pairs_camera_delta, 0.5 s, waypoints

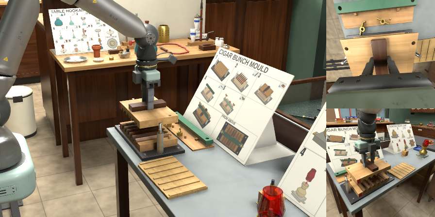R -51 -15 1405, 1 94 35, 39 32 -86, 36. Camera 612, 0 -94 -35

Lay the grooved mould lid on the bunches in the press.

position x=-1 y=+34 z=+14 rotation rx=+0.1 ry=-0.1 rz=+0.1 grip=-9
